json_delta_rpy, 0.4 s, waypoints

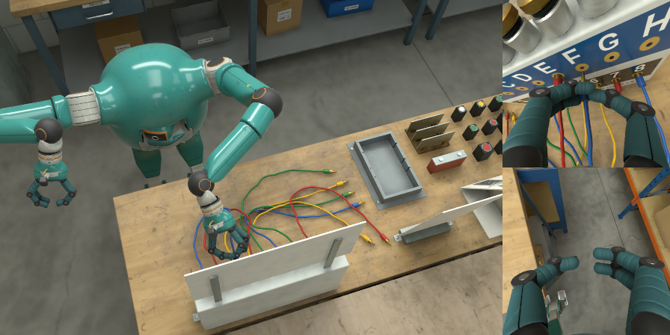R 396 -368 1099, 49 -30 -82, -27 -95 18, 18, tips 0 -18 129, 12 17 131, -12 17 130. L 701 86 1067, 75 15 -65, -18 -89 -41, 0, tips 0 12 130, 12 3 127, -12 -13 132. Base. Camera 1156 -19 2390, -47 16 -87, 31 95 0

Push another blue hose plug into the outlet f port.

{"right": {"position": {"x": 0.3, "y": -0.2, "z": -0.2}, "grip": 0.15, "thumb": {"thumb_x": 0.0, "thumb_y": -0.1, "thumb_z": 0.3}, "index": {"index_x": 0.0, "index_y": -0.1, "index_z": -0.4}, "middle": {"middle_x": 0.0, "middle_y": -0.2, "middle_z": -0.1}}, "left": {"position": {"x": 14.7, "y": -1.2, "z": -0.4}, "rotation": {"roll": 0.1, "pitch": 0.2, "yaw": 0.8}, "thumb": {"thumb_x": 0.0, "thumb_y": -8.9, "thumb_z": -6.0}, "index": {"index_x": 0.0, "index_y": 1.2, "index_z": -1.0}, "middle": {"middle_x": 0.0, "middle_y": 11.1, "middle_z": -5.2}}, "base": {"forward": 0.2, "left": -0.1, "turn_left": 0.0}}
